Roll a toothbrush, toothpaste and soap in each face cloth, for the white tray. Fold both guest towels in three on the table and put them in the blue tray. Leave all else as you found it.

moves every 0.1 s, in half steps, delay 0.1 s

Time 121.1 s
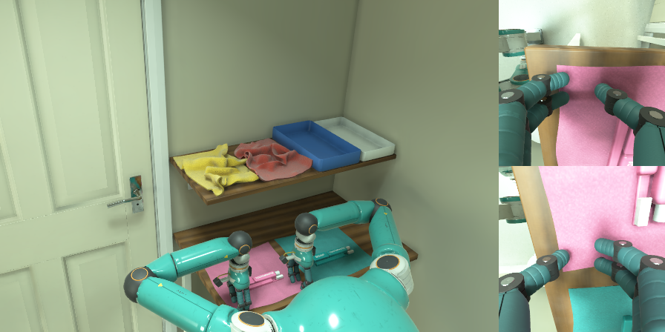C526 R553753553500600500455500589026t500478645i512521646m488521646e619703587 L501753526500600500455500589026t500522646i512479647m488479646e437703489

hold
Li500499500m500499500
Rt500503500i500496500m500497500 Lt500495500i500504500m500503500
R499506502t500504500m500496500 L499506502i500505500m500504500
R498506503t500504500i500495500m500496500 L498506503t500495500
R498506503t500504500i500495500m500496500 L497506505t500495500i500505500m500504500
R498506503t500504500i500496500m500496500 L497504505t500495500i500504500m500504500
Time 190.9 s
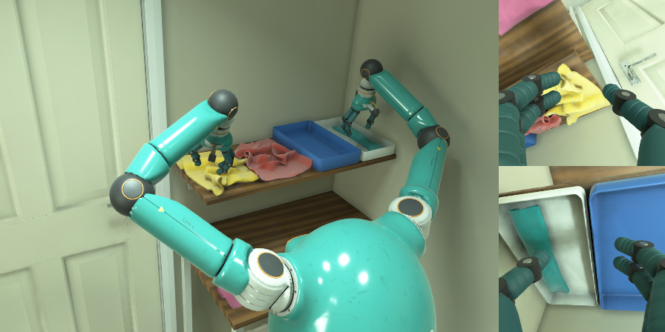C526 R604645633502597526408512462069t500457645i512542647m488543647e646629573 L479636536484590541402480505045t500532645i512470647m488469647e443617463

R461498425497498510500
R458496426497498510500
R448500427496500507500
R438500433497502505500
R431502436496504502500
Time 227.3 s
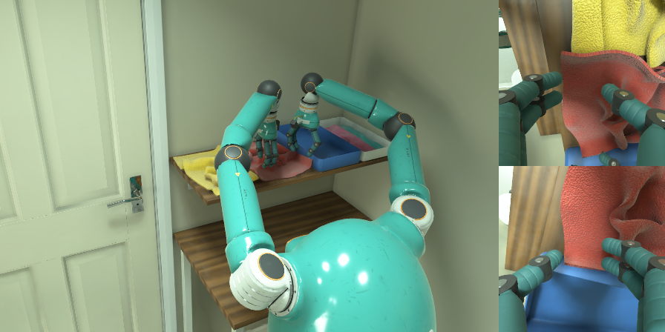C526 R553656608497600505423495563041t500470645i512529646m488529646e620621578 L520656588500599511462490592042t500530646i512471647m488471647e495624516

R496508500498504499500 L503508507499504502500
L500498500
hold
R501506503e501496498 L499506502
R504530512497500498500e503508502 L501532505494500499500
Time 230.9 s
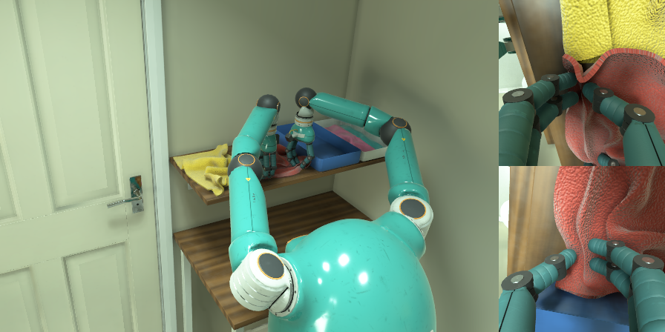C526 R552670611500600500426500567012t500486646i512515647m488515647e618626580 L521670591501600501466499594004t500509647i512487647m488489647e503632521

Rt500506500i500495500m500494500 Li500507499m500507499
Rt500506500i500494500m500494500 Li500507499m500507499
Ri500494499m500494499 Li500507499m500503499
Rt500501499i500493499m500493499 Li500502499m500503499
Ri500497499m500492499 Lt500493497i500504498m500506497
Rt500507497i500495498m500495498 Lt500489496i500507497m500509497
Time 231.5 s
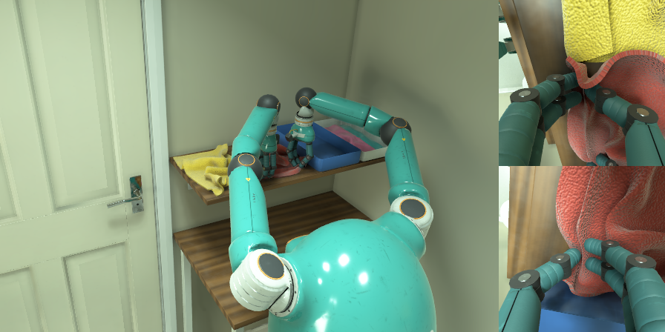C526 R552670611500600500426500567003t500490647i512510648m488510648e618626580 L521670591501600501467500594002t500512646i512492647m488493648e503632521

Rt500511496i500493497m500494497 Lt500488495i500508497m500509496
Rt500514494i500491496m500493496
hold
hold
Rt500512495
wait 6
L498504503
hold
R502506501
hold
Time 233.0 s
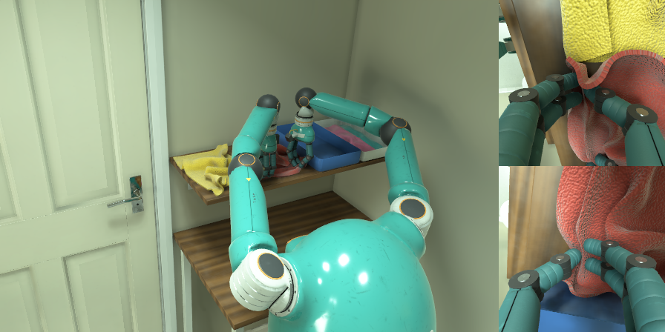C526 R552670610500600500426500567001t500491646i512510647m488510647e618626580 L521670591501600501467500594001t500511646i512492647m488493647e503632521

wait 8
R501500503 L499498502
R501494503 L499492502
R500490500 L500488500
R500484496502500501500 L499484497
R504474489507506504500 L502476489507496500500
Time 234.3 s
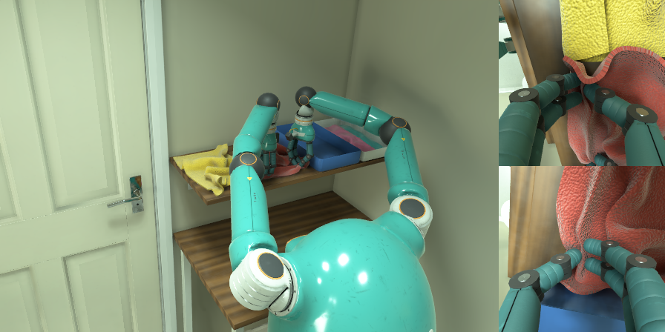C526 R552669611500600500426500567001t500491646i512510647m488510647e618625580 L521669591501600501466500594001t500511646i512492647m488493647e504631520

R510466480512512507500 L505468480515494502500
R510462476515516509500 L504462474519494504500
R512460472515516509500 L506462474519494504500
R518456466518518513500 L511456469522492506500
R521452461520518517500 L514454464524492507500
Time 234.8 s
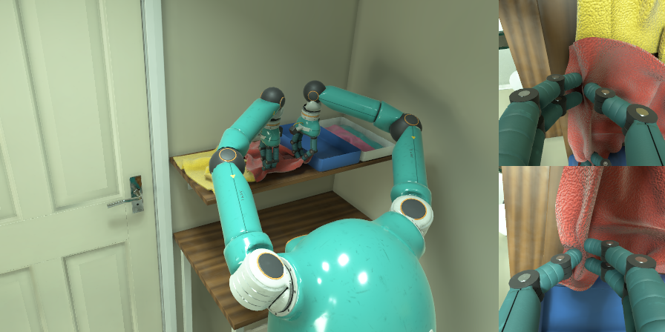C526 R554660606494599512434488574001t500492646i512510647m488510647e626621577 L522660586498599514462486592001t500511646i512492647m488494647e490626516

R522450455520518517500 L516450458525492508500
R521454457519516516500e547480472 L515454460524492507500
R513472475511510509500 L508472475514496504500
R504492493503504502500
hold
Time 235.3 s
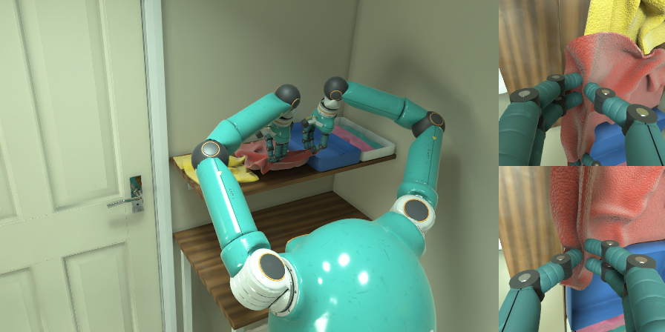C526 R559647596484594530448466578001t500492646i512510647m488510647e638616570 L526647577490593534458465584001t500511646i512492647m488494647e481617508

hold
hold
L501498498
R501500498
hold
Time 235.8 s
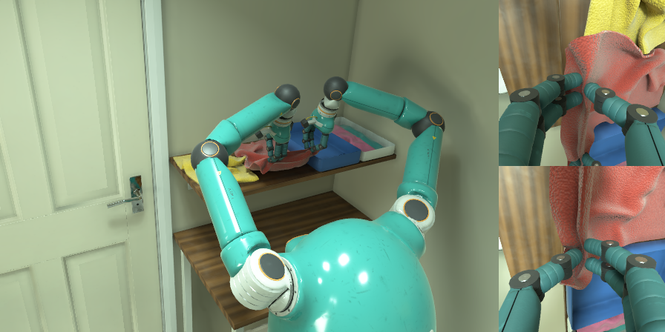C526 R559648596484594530449466579001t500492646i512510647m488510647e638616570 L525648577490594534458465584001t500511646i512492647m488494647e481617508

R500500500
hold
hold
hold
R506482490504502505500 L503480490505498503500
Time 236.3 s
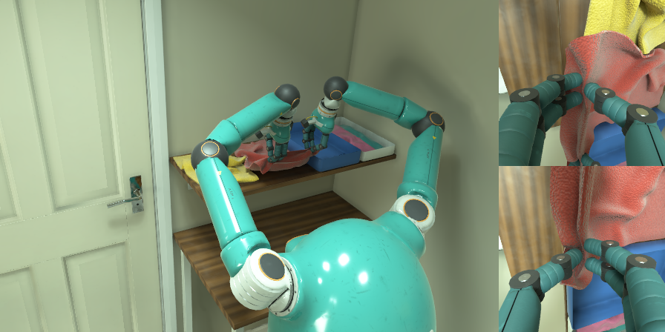C526 R559647596484594530448466579001t500492646i512510647m488510647e638616570 L525648578490594534458466584001t500511646i512492647m488494647e481617508

R511462478509504508500 L510460480511498504500
R514450473513506510500 L512450472515500506500
R511452474513506510500 L511454474515500506500
R510452476511506509500 L509452477513498505500
R510452476511504509500 L509452477513500505500
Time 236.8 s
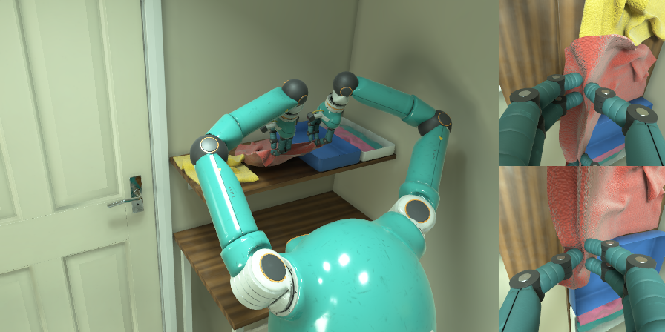C526 R561638591479590539454456577001t500492646i512510647m488510647e642614567 L528638573486589543459456580001t500511646i512492647m488494647e481612504

R511452474511504509500 L510452476513500505500
R511452474513504510500 L510452476513500505500
R511448474515504509500 L510448476516500508500
R508442475516502508500e507480481 L507442476518500509500
R505440475518500509500 L506438474518500509500e509456461
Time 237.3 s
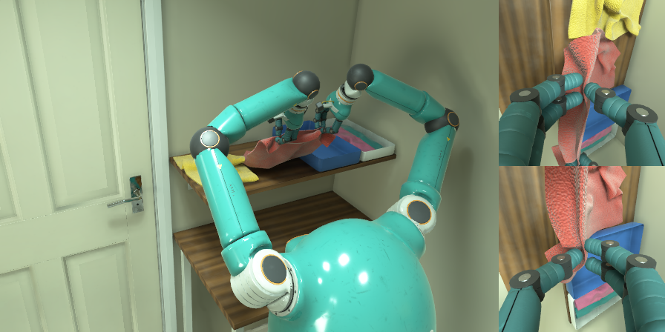C526 R564624585473582550461443573001t500492646i512510648m488511647e645611563 L530625567481582554462443573001t500511646i512493647m488494647e481604498

R505440475517500510500 L505440473517500510500t500489495e511454458
R506440474517500510500 L506440474517500510500e511462462
R505442475516500508500 L504442477516500508500
R501446479516500508500 L502444478516500508500
R496454484514500508500 L497454482514500508500
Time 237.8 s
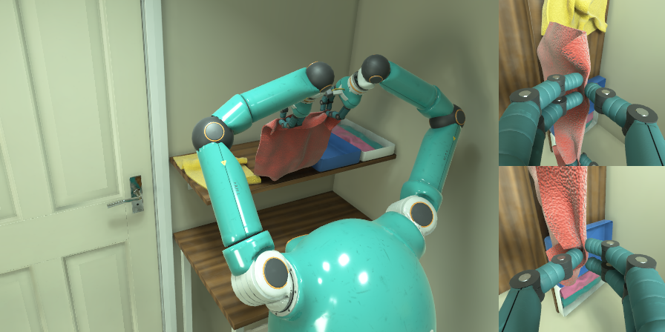C526 R565609579467572561466431564001t500492646i512510648m488511647e645605559 L531610561475571566467430564001t500511646i512493647m488494647e484594489

R496454484512500507500 L496456484512498507500
R496454484512500507500 L496454484512500507500
R496456484513500505500 L496454484512500507500
R496458484513500505500 L496458484511500504500
R499474490 L497474489508500502500
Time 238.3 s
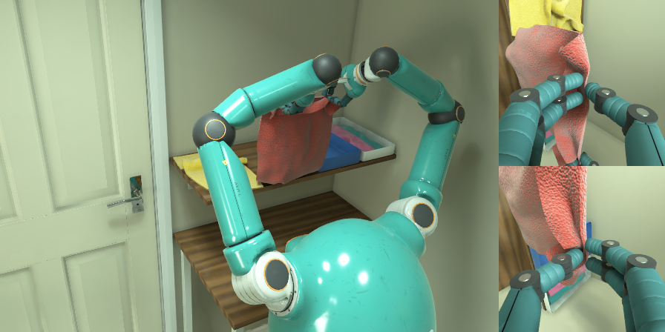C526 R564596574463561570471421554001t500493646i512511648m488511648e643601557 L530596556471561574472421554001t500511646i512493647m488494647e485589483

R499492497 L499492497
hold
hold
hold
hold
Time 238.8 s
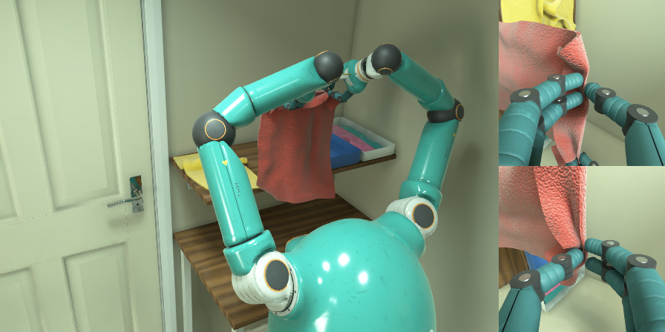C526 R564592573462558572473418551001t500493646i512511648m488511648e642600556 L530592555470557577473418551001t500511646i512493647m488494647e485588481

hold
R499502502
hold
hold
hold
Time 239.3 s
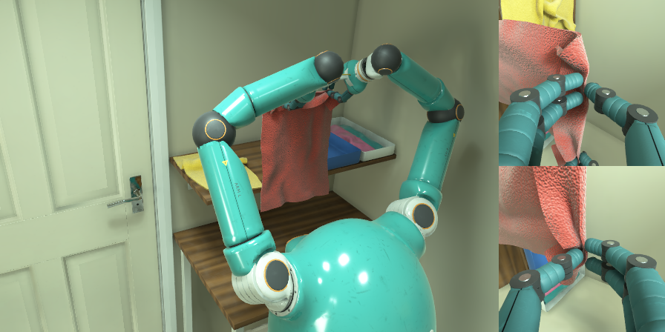C526 R564592573462558572473418551001t500493646i512511648m488511648e642600556 L530592555470557577473418550001t500511646i512493647m488494647e485588481

hold
hold
hold
hold
hold
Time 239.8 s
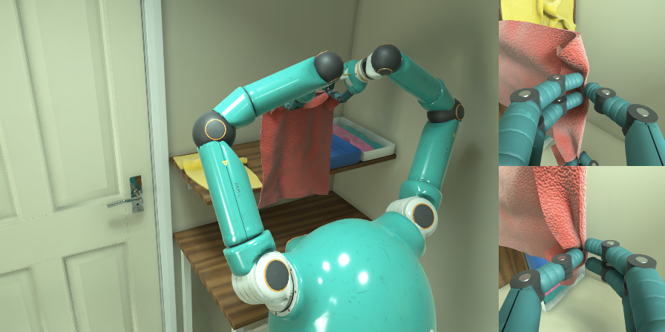C526 R564592573462558572473418551001t500493646i512511648m488511648e642600556 L530592555470557577473418550001t500511646i512493647m488494647e485588481

hold
hold
hold
hold
hold
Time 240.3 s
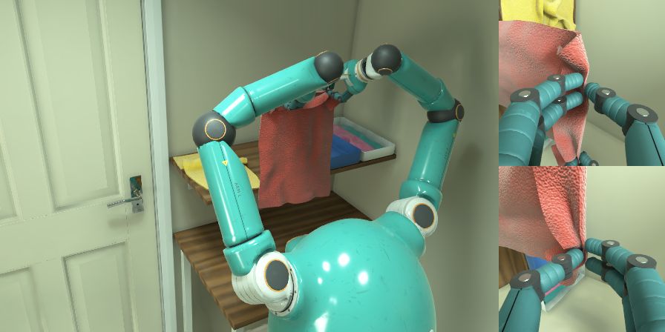C526 R564592573462558572473418551001t500493646i512511648m488511648e642600556 L530592555470557577473418550001t500511646i512493647m488494647e485588481

hold
hold
hold
hold
hold
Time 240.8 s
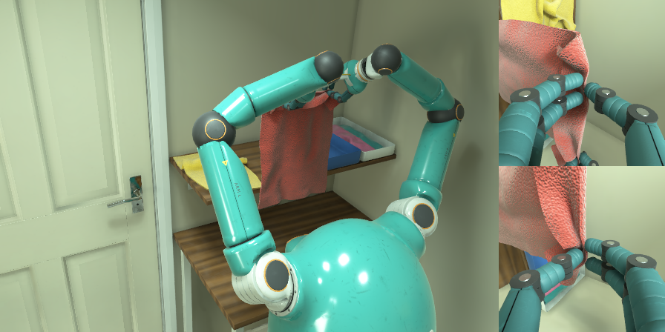C526 R564592573462558572473418551001t500493646i512511648m488511648e642600556 L530592555470557577473418550001t500511646i512493647m488494647e485588481

hold
hold
hold
hold
hold
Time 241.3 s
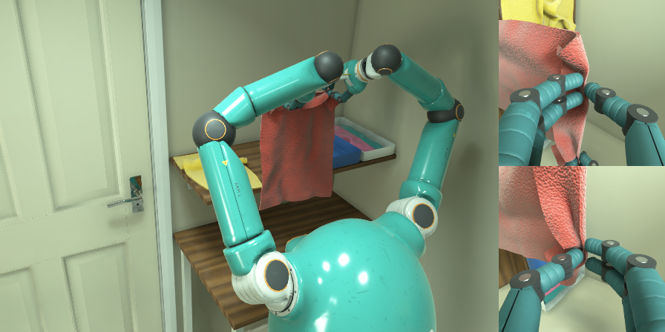C526 R564592573462558572473418551001t500493646i512511648m488511648e642600556 L530592555470557577473418550001t500511646i512493647m488494647e485588481

hold
hold
hold
hold
hold
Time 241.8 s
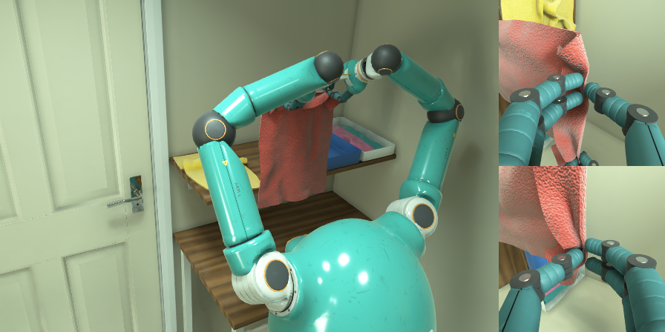C526 R564592573462558572473418551001t500493646i512511648m488511648e642600556 L530592555470557577473418550001t500511646i512493647m488494647e485588481

hold
hold
hold
hold
hold
